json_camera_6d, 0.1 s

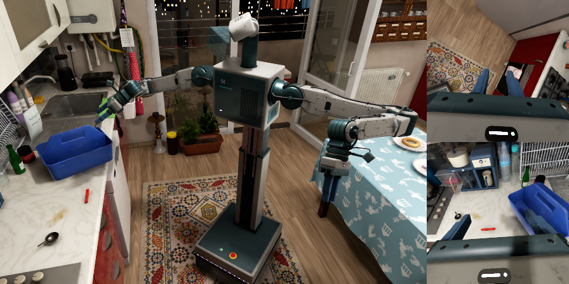R -540 -123 1366, -80 60 5, -29 -46 84, 110. L 353 170 891, -19 98 4, -71 -10 -70, 34. Camera 1012, 0 -84 -54
{"right": {"position": [-0.540, -0.123, 1.366], "rotation": [-0.524, -0.658, -0.541, -0.291, -0.459, 0.839], "gripper": 0.110}, "left": {"position": [0.353, 0.170, 0.891], "rotation": [0.678, 0.162, -0.717, -0.711, -0.104, -0.696], "gripper": 0.034}}

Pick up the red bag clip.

{"right": {"position": [-0.558, -0.058, 1.388], "rotation": [-0.522, -0.656, -0.545, -0.298, -0.459, 0.837], "gripper": 0.110}, "left": {"position": [0.315, 0.211, 0.942], "rotation": [0.649, 0.300, -0.699, -0.692, -0.148, -0.706], "gripper": 0.034}}
